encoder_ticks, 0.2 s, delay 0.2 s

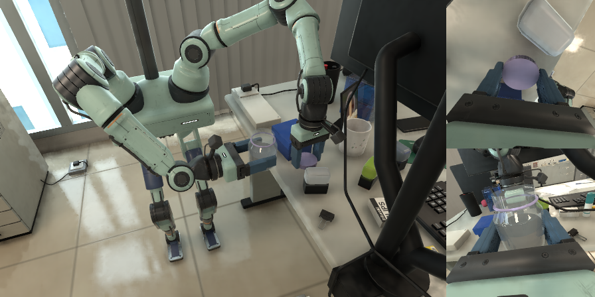R joints -10 65 11 84 83 58 27, 387 231 142, -5 100 -1, 100 5 0, 72. L joints 59 40 55 96 120 -60 23, 367 373 54, 0 0 -100, 10 -99 0, 61. Torso joints 288. Camera 914 0 619, -76 18 -63, 28 96 -7
1935,2784,2176,3009,2993,2703,2359,72,2722,2506,2674,3140,3408,1370,2304,61,288

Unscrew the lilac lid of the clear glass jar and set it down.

1935,2784,2176,3009,2993,2704,2359,62,2708,2568,2649,3122,3350,1390,2190,50,288
